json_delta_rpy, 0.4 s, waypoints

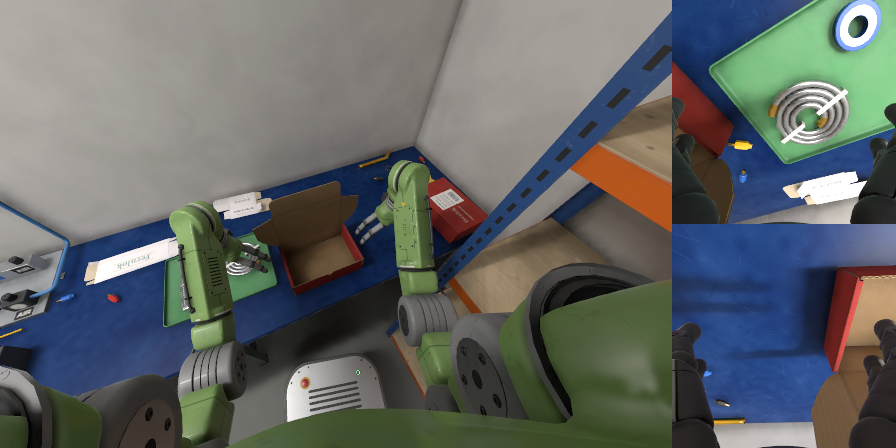R 500 -238 146, 13 3 -99, -24 97 0, 126, tips 18 -82 142, 18 86 140, -18 86 140, -18 -86 139. L 470 239 115, 10 -1 -99, 27 96 2, 126, tips 18 92 134, 18 -92 135, -18 -93 134, -18 91 135. Base. Head -10 54. Camera 106 -12 759, 58 -10 -81, -17 -99 0

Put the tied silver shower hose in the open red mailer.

{"right": {"position": {"x": -0.3, "y": 0.0, "z": 0.1}, "grip": 0.96, "thumb": {"thumb_x": 0.0, "thumb_y": 11.4, "thumb_z": 4.2}, "index": {"index_x": 0.0, "index_y": -20.0, "index_z": 7.3}, "middle": {"middle_x": 0.0, "middle_y": -18.2, "middle_z": 7.1}, "ring": {"ring_x": 0.0, "ring_y": 18.1, "ring_z": 7.0}}, "left": {"position": {"x": 39.1, "y": 16.3, "z": -10.7}, "rotation": {"roll": 0.9, "pitch": 4.1, "yaw": -15.1}, "thumb": {"thumb_x": 0.0, "thumb_y": -0.3, "thumb_z": 1.1}, "index": {"index_x": 0.0, "index_y": -0.1, "index_z": 0.3}, "middle": {"middle_x": 0.0, "middle_y": 1.4, "middle_z": 0.5}, "ring": {"ring_x": 0.0, "ring_y": 0.8, "ring_z": -0.1}}, "base": {"forward": 0.0, "left": -0.1, "turn_left": 0.0}}
